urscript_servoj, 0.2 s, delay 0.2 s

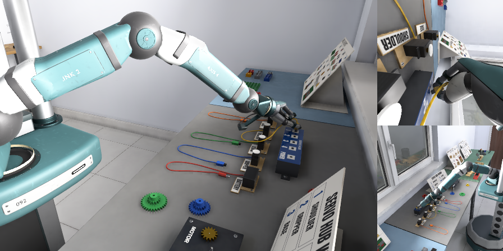R joints -56 60 69 -16 -55, 527 669 61, 74 23 -63, -14 97 20, 0, tips 3 42 121, 21 55 126, 7 45 63. Torso joints 491. Base. Camera 636 -205 452, -46 77 -44, 86 52 1
servoj([-0.9841, 1.0422, 1.2041, -0.2826, -0.9541])
rq_move(255)
set_thumb([0.003, 0.042, 0.121])
set_index([0.021, 0.055, 0.126])
set_middle([0.007, 0.045, 0.063])
set_torso([0.491])
set_base([0.000, 0.000, 0.0000])

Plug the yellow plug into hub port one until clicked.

servoj([-0.9767, 1.0490, 1.2093, -0.2905, -0.9574])
set_thumb([0.017, 0.065, 0.112])
set_index([0.022, 0.026, 0.111])
set_base([0.000, 0.000, -0.0002])
